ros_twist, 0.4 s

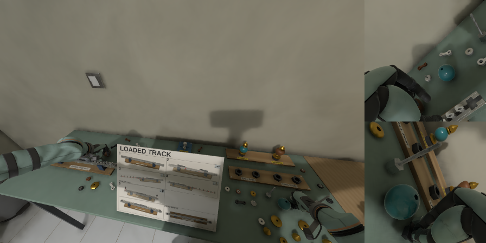R 420 -418 28, 17 -27 -95, 97 22 11, 0, tips 12 32 105, 14 43 105, 5 37 57. L 458 477 114, 0 0 -100, -99 -13 0, 13, tips 12 -21 104, 13 -58 105, 5 -36 62. Base. Head 10 31. Camera 135 15 628, 79 14 -59, 16 -99 -2

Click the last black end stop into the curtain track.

right_twist: {linear: {x: -0.015, y: 0.014, z: 0.192}, angular: {x: 0.04, y: 0.01, z: 0.00}}
right_gripper: {position: 0.000}
right_thumb: {thumb_x: 0.001, thumb_y: 0.002, thumb_z: 0.000}
right_index: {index_x: 0.000, index_y: 0.000, index_z: 0.000}
right_middle: {middle_x: 0.000, middle_y: 0.000, middle_z: 0.000}
left_twist: {linear: {x: 0.000, y: 0.000, z: 0.000}, angular: {x: 0.00, y: 0.00, z: 0.00}}
left_gripper: {position: 0.013}
left_thumb: {thumb_x: 0.000, thumb_y: 0.000, thumb_z: 0.000}
left_index: {index_x: 0.000, index_y: 0.000, index_z: 0.000}
left_middle: {middle_x: 0.000, middle_y: 0.000, middle_z: 0.000}
cmd_vel: {linear: {x: 0.000, y: 0.000}, angular: {z: 0.000}}
head: {pan: 0.00, tilt: 0.00}
